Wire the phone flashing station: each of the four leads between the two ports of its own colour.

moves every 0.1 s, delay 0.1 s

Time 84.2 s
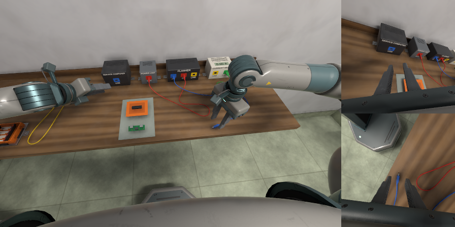C555 R551630329500600500456500590042e635567317 L428613364527561574586450510030e341556267

R495515497
R494522496
R495523496
R497520497
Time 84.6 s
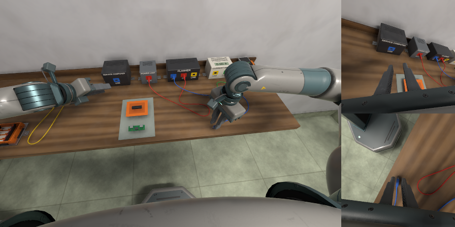C555 R549635329500600500456500590020e633570318 L428613364527561574586450510030e341556267

R499515498
R500510499
R500506500500501500480
hold
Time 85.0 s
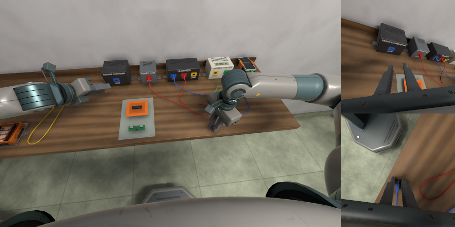C555 R549641328500600500456500590020e633573317 L428613364527561574586450510030e341556267

hold
hold
R500499499
R500492499
R499483500
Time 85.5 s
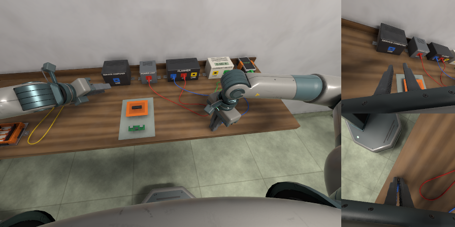C555 R548641328500600500456500590007e632574317 L428613364527561574586450510030e341556267

R493469502498503500500
R485458505496507499500
R474446510494512498500e469472533
R465440514492515497500
